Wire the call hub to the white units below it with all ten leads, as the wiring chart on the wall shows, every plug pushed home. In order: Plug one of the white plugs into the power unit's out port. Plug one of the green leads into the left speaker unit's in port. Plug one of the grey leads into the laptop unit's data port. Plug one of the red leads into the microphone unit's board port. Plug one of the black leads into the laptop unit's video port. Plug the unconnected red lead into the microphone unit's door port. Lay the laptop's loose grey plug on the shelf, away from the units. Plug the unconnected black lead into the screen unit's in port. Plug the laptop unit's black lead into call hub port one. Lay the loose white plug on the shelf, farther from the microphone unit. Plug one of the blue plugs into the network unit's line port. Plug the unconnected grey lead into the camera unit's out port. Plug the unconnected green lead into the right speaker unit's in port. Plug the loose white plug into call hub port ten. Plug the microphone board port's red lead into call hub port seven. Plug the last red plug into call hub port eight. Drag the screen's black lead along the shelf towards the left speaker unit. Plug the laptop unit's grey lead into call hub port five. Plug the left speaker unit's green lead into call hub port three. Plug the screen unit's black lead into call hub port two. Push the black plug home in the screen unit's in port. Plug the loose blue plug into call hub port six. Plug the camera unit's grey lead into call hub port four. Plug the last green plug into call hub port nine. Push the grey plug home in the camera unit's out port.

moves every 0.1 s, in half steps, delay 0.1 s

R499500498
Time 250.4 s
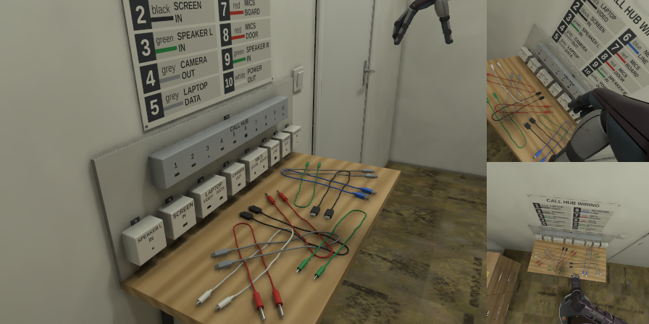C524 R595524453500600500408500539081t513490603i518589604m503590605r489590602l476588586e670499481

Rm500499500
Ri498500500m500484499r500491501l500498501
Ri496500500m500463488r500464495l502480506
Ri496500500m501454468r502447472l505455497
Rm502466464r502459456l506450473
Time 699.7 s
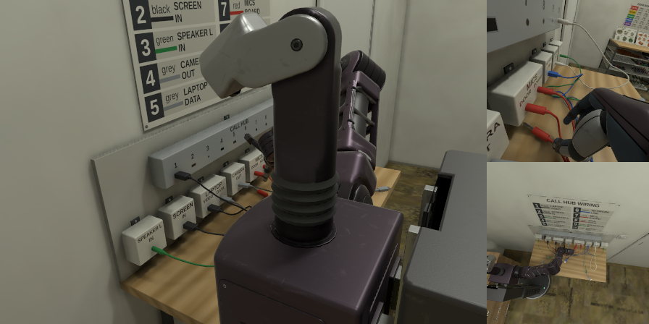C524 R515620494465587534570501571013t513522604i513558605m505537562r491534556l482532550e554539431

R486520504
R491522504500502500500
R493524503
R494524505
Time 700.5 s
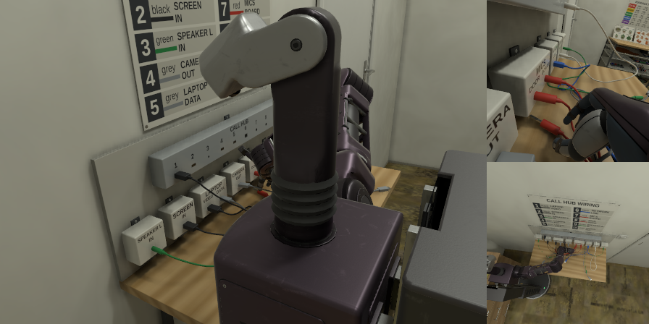C524 R511629497466587535572500569013t513522604i513558605m505537562r491534556l482532550e551548437

R503520512
R502514519
R501510521
R503508521
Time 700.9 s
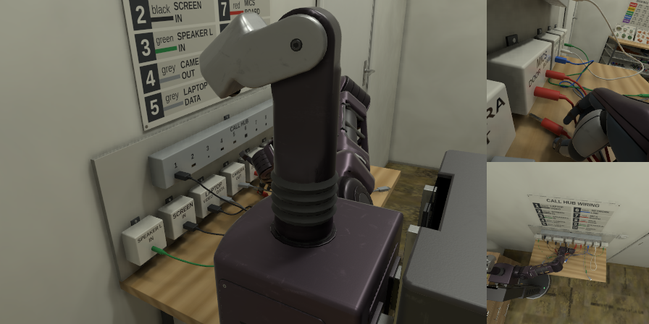C524 R511634499466587535572500569013t513522604i513557605m505537562r491534556l482532550e550552438

R502510514i499501500
R501512511
R501518506
R500518504i499503501
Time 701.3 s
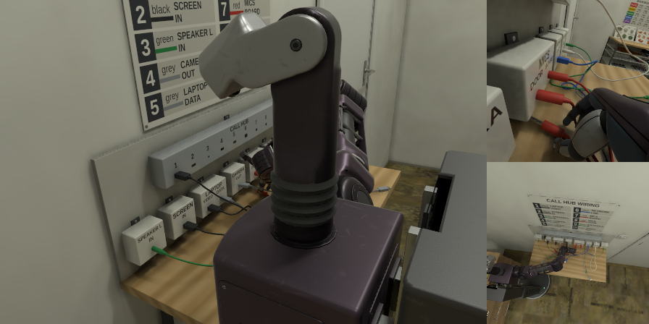C524 R511635503466587535572500569012t513521604i513555605m505537562r491534556l482532550e549554439

R499520503i499504501
R498518501
R500514500
Ri499503500
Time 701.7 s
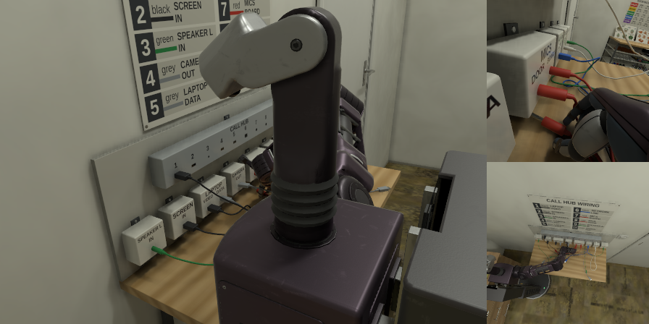C524 R511638504466587536572500569013t513521604i513556606m505537562r491534556l482532550e548557440

Ri499503500
hold
hold
hold
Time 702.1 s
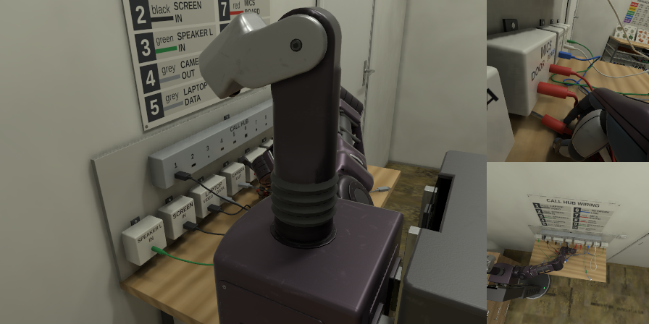C524 R511639504466587536572500569013t513521604i512558606m505537562r491534556l482532550e548557440

R501502502497496499500
R501500502494492496500
R501498502494490496500
R502500504494490496500
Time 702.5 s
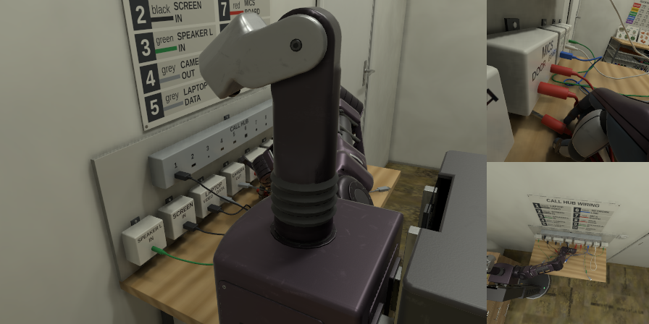C524 R511639504467588534571499570013t513521604i512558606m505537562r491534556l482532550e547556440

R500502504
R496502506496496497500
R495504509497498499500
R494504510
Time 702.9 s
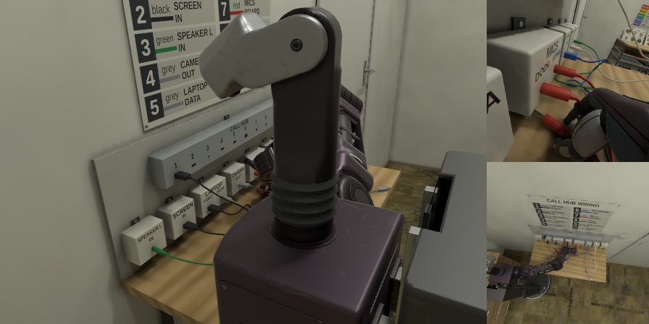C524 R511639505467590530567500574013t513521604i512558606m505537562r491534556l482532550e547556440

hold
hold
hold
Ri500503499
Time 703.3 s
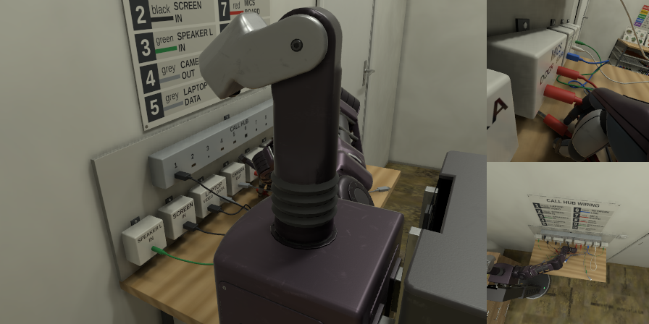C524 R511639506467590530567500574013t513521604i512557605m505537562r491534556l482532550e546556441

R499506498
R498506490
R497506484i500504501
R493504481
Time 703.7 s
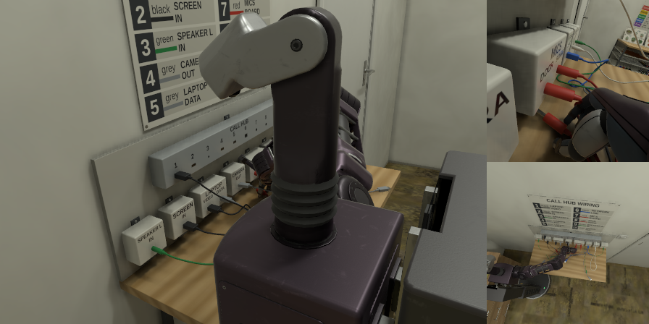C524 R510639505467590530567500574013t513521604i513557604m505537562r491534556l482532550e546556441

R491502482
R489502481
R488500479t500502500i500499500
R490500478t501512497i502487497m500500498r500500498l500501499
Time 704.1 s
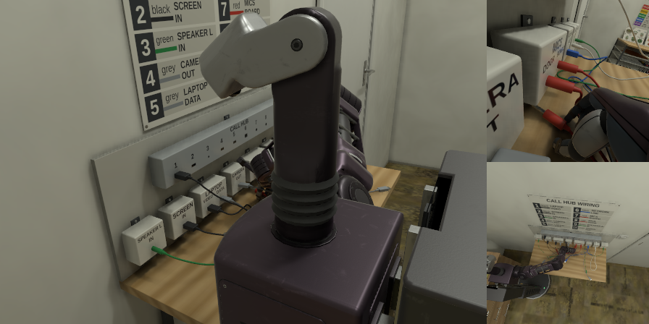C524 R509640502467590529567500574015t513521604i513561605m505537562r491534556l482532550e546555440

R491500482t502522492i503476492m500500497l500500498
Rt502524491i503475491r500500497
Rt499489503i498508503m500500502r500500501l500500501
Rt499484504i498513504m500500502
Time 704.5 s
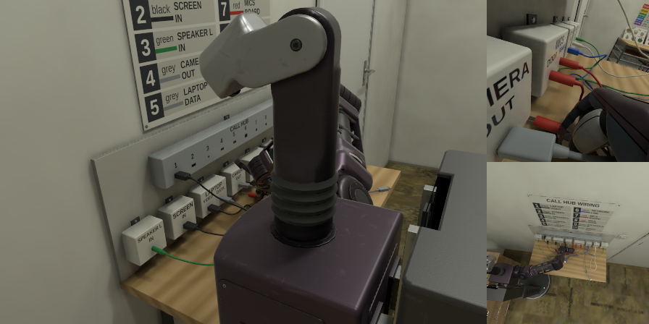C524 R508640499467590529567501574000t514534601i515547602m505537560r491534553l482533548e546555440

Rt499482504i497514503
Rt500492501i499507501m500500501
Rt500508500i500495500
R500502500t500511499i501492499
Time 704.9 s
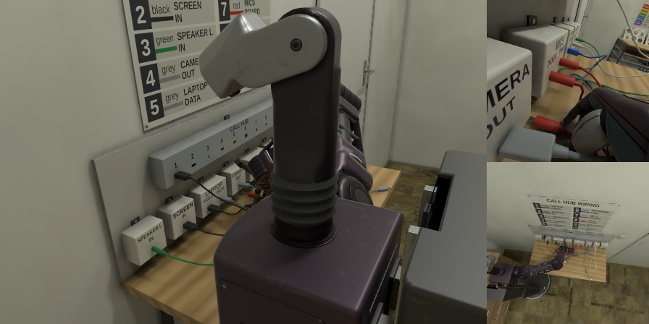C524 R507639499467590529567501574018t513518605i513559606m506537562r491534555l482533550e546555440

R501502502i501491499
R503502501t500507499i501492499
R503502501i500495500
Rt499505500i500496500
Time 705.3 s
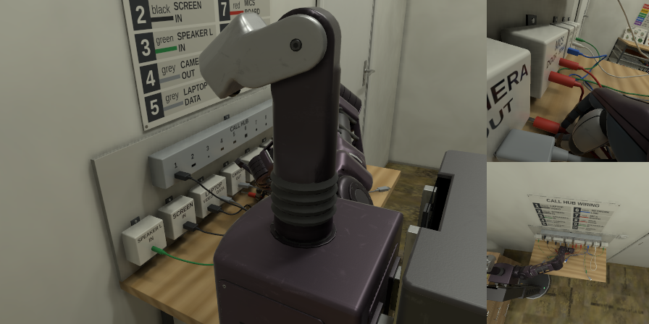C524 R508640499467590529567501574002t514528605i514549605m505537563r491534555l482533550e546555440

Rt499504500i500495500
Rt499505500
Rt500512496i502488496m500500499
R500502500t501524490i504477489m500500497r500500498l500500498
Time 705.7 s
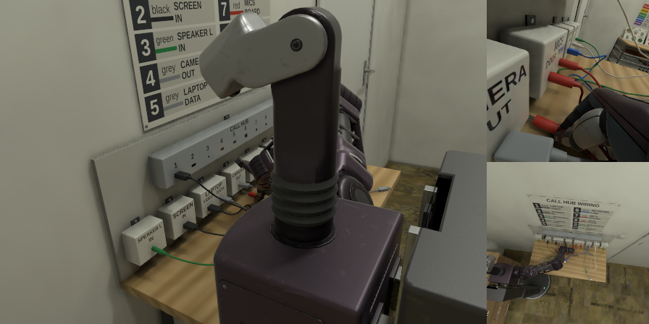C524 R508639499467590529567501574000t514530605i513546606m505537563r491534555l482533550e547555440

Rt503532483i507469482l501500498
Rt503531484m500500497r500500497
R501500497m500500497l501501498
R507498492r500500498e504496498
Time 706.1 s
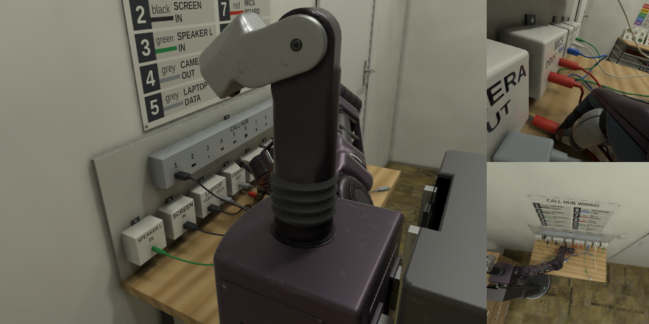C524 R508640500467590529567501574000t514532605i514545606m506537559r492534553l483533548e547555440

R516496488m500500497r500500498l500500498
R521494483502498499500
R523494483t501523490i504477489m500500497r500500498l500500498
R523492483t500515494i503485494r500500498
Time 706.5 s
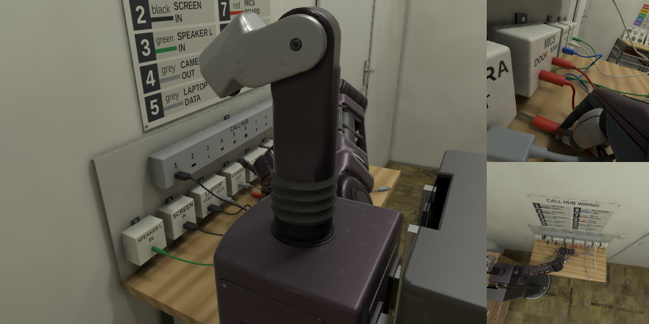C524 R511639497467590529566500575000t514532605i514545606m506537556r492534550l482533545e549554439

R523492483501498502500t500517494i503483493m500500498r500501498l500501498
R522492481m500501498
R523494483501498502500t501516494i503484493r500501499
R523492483500498500500t501519492i503481491r500501499l500501499
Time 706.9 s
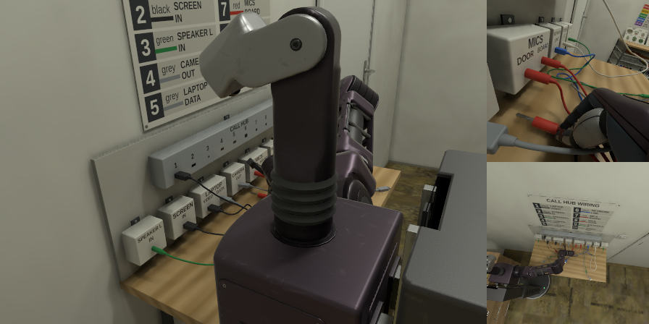C524 R516638494466589529565500576000t513532605i514545606m506537553r492534548l482534543e554552437

R521492483500498500500t501522491i504478490
R515494489t502525489i504475488r500501499
Rt502527487i504473486
Rt503530485i506470483
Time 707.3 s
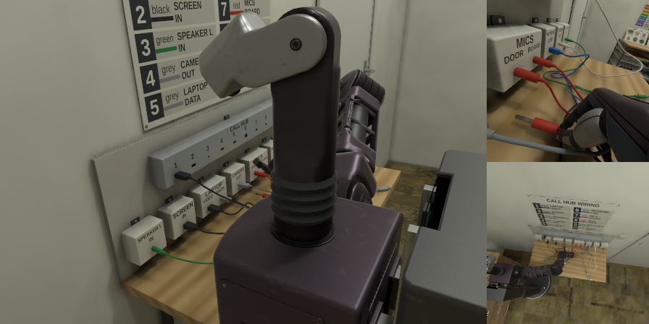C524 R519637492465589528564500577000t513532605i514545606m506538552r492535547l482535542e556549435

Rt503531484i506469482
hold
hold
R501478497503500501500
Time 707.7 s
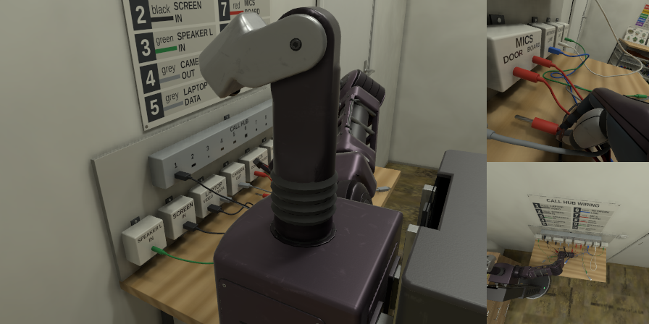C524 R520637492465589528564501577000t513532605i514545606m506538552r492536547l482535542e556549435

R503456496504500503500
R505436497504498503500
R508430498504498503500t502524489i504476488r499501500
R510426502504498503500t501516494i503484494
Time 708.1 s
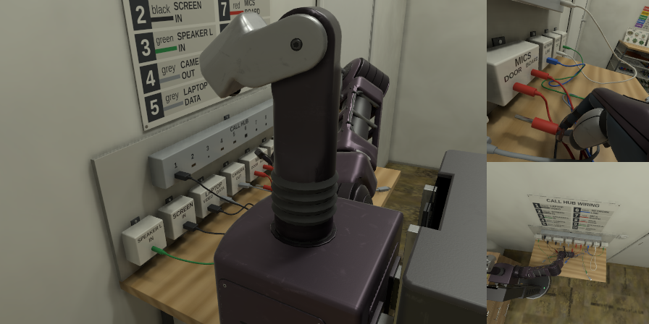C524 R520628492464588530564500577000t513532605i514545606m506538552r492536547l482535542e557542432

R512426503502498504500
R513426505502498504500t501517494e490442460
R513428505503496501500
R513434505503496501500
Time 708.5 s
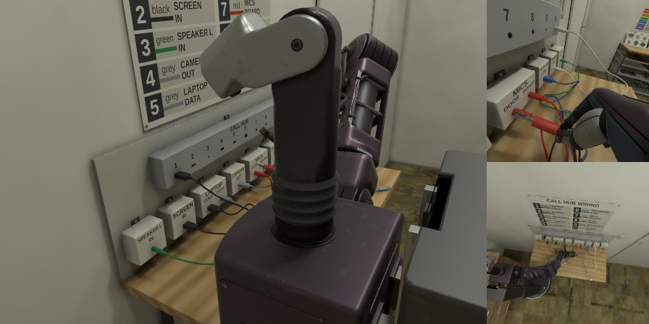C524 R523613493461587531563500578000t513531605i514544606m506538552r491536547l482535542e556530425

R511444504e501468471
R508466503e506484484
Re505496496
hold
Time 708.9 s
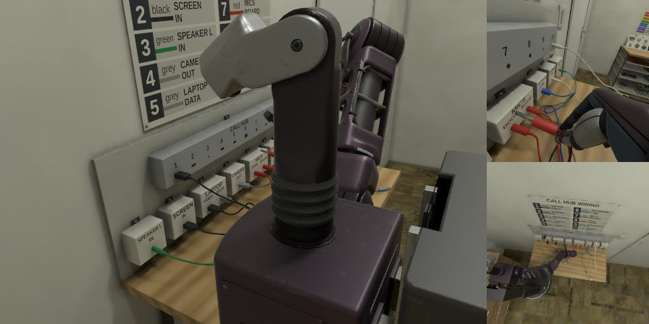C524 R525604494460586531561500579000t513530606i514544606m506538552r491536547l482535542e556523418

hold
hold
R504486500501498502500
R512472506e516496488
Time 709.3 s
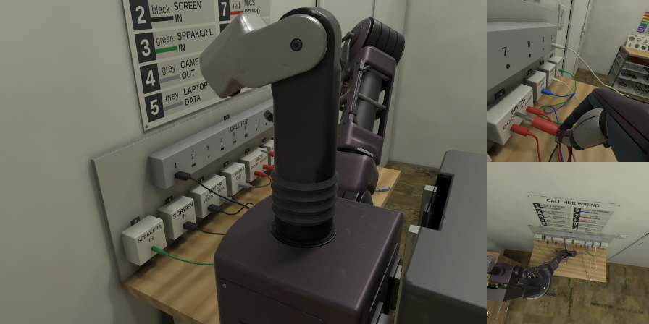C524 R525604494460586531561500579000t513530606i514544606m506538552r491536547l482535542e556523418

R515462508503498501500e524496484
R518462509e524498484
R516460510503500501500t502521493i503483493e521498483
R516460510t502524491i504480491e522500485
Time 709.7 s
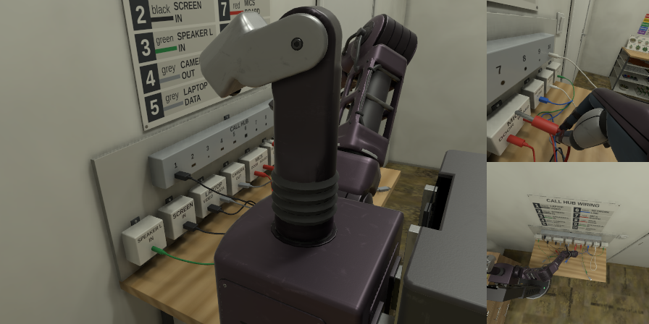C524 R528597496459586531560500580000t513530606i514544606m506538552r491536547l482535542e560522415

R516460510501498502500t503527489i505477489e524502486
R518460509501498502500t503530487i505475487e527506487
R518462509t504532484i506473484e528510489
R515466508503500501500t504535482i506470482e527514492
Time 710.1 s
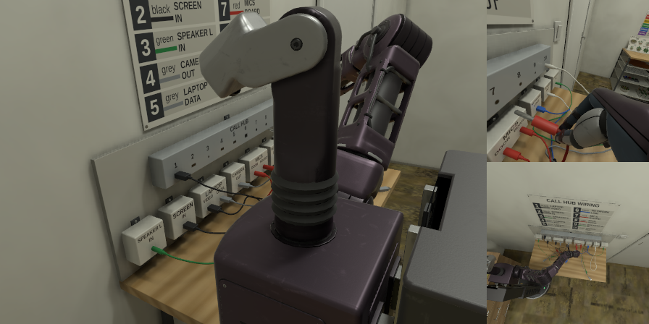C524 R532589498458585532560500580000t512531606i514543605m506538552r491536547l482535542e565522412

R506478504e518510496
hold
Ri506470482
hold
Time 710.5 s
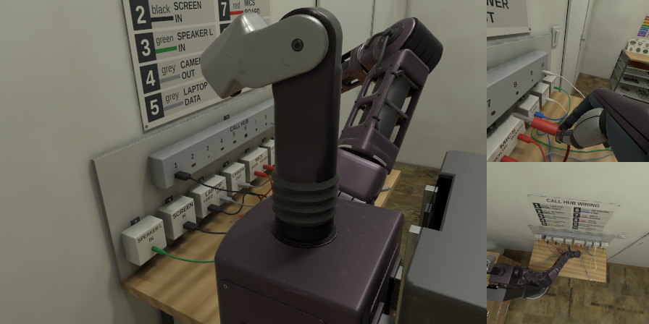C524 R534585499457584532560499580000t512531606i514543606m506538552r491536547l482535542e568524411

hold
hold
hold
R497500499499500498500
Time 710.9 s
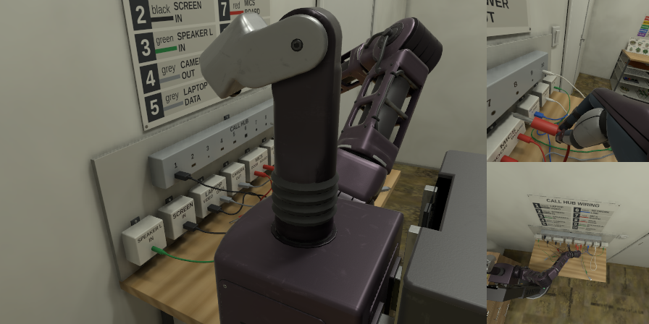C524 R533585499457584532560499580000t512531606i514543605m506538552r491536547l482535542e568524411

R489506505496504495500
R477514513491508491500
R467520520487512486500
R462522523486514485500
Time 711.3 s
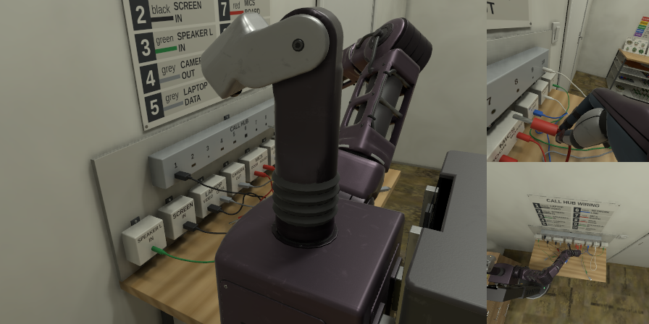C524 R531587501462587530563500578000t512531606i514543605m506538552r491536547l482535542e565524413

R461516521490510489500
R466506516496506495500
R479500508
hold
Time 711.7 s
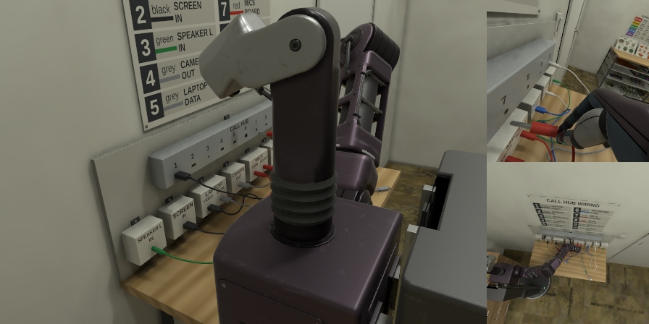C524 R524591505470592527568501574000t510531605i514543605m506538552r491536547l482535542e555526421

Rt505527488i504477488
Rt505516495i502489495
Rt506509498i501495498
R499500498t507512496i502491495
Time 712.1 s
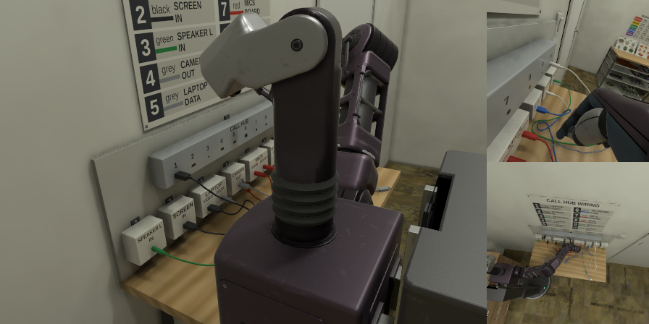C524 R524590505470591527568501574000t507543602i516532601m506538552r491536547l482535542e555526422

Rt505494503i498510504m500499501l500500501
Rm500498504r500498503l501499503
Rm500498506r501498505l501498505
Rm500499507r501498506l501498505
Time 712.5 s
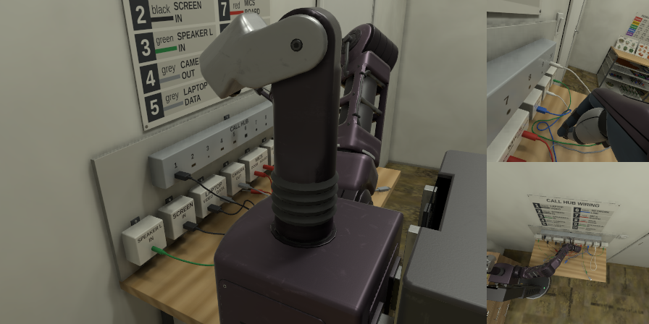C524 R524591505470591527568501574000t506540603i515536603m505537554r491535549l482534544e555526422

R499498498m500500506l500499504
Rt506497501i499506502m500500504r500500503
Ri500506502m500500503
Rl500500501
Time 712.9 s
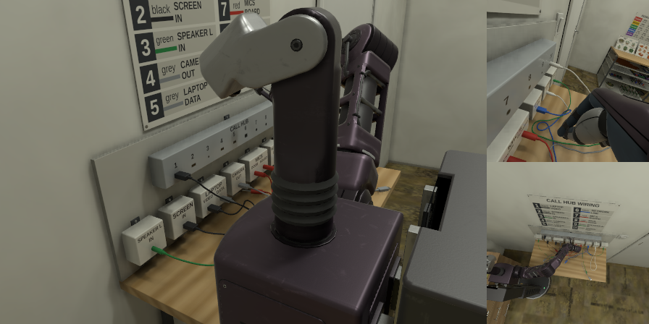C524 R524590505470591527568501574000t506540603i515535603m505537561r492534554l482533549e555526422

Rt505501500i500503501m499500500l501500500
Ri500502501m500500498r500500498l500500498
R498508492502498499500t505500500i501504502l500500499
R497526479503496501500t505493501i500510503m500500499r499500500
R495544467504494503500t504486502i499516503m500500501r500500502l500500501
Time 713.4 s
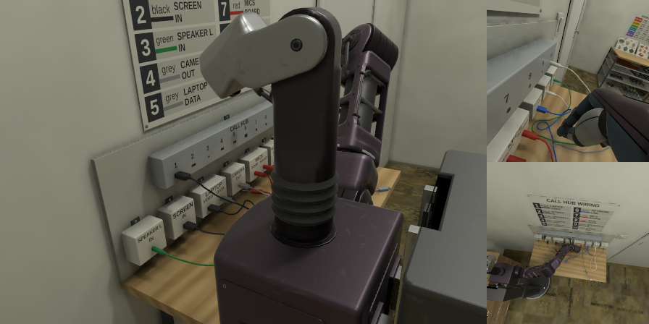C524 R524592505470591527567500574000t507541602i516536603m505537560r492534553l482533548e555526422

R493558457504494505500t504483502i499519503m500500502r500500502l500500502
R486568456505494506500t503486502
R479576461505498506500t501494500i499506500
R473578475504502505500
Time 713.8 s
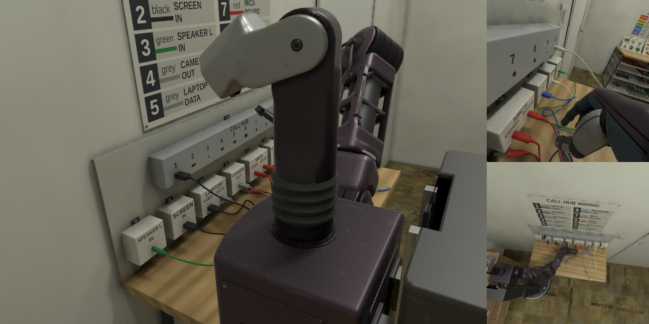C524 R522604497465589529564500577008t511525604i515554606m505537562r492534555l482533550e557527422

R468578484502506504500t501500500i498500500
R467570491502508504500
R472562491i499500500
R480542494503504501500t501500500
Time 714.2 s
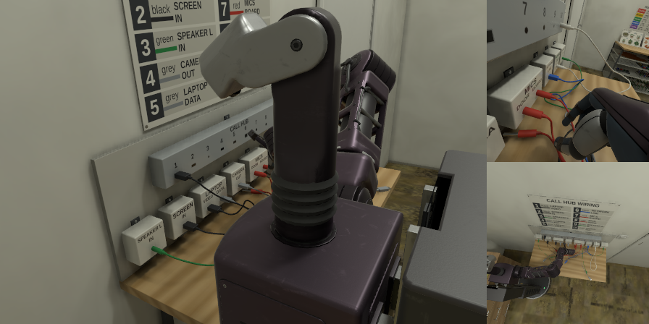C524 R516619494464588532567500574009t511524604i513555606m505537562r492534555l482533550e558538429

R491520495
Ri499500500
hold
hold
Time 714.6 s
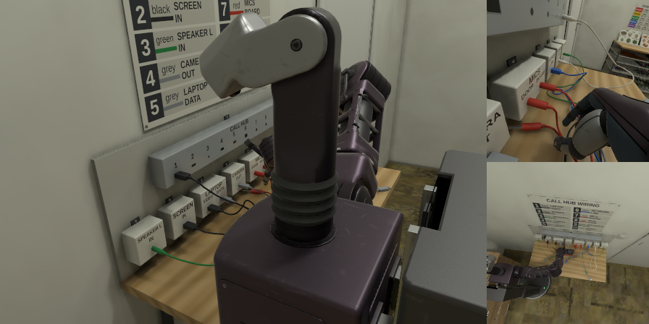C524 R514623494465587533568500573009t512524604i513555606m505537562r492534555l482533550e558544432

R488510503500502500500e489510510
R479522508500504500500
R476532509498504501500
R478534510498504501500
